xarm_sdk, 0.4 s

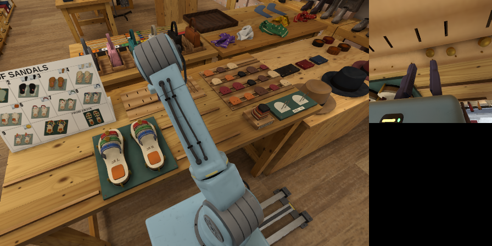R 650 -53 36, 0 0 -100, 1 -100 0, 29. Base. Camera 10 151 626, 58 -28 -77, -43 -90 0
arm.set_servo_cartesian([650.1, -53.0, 36.3, -179.7, 0.3, 0.4])
arm.set_gripper_position(341)
base.move(0.0, 0.0, 0.0)

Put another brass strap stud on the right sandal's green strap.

arm.set_servo_cartesian([657.4, -67.2, 32.8, -179.8, 0.1, 0.5])
base.move(0.1, -0.1, 0.0)
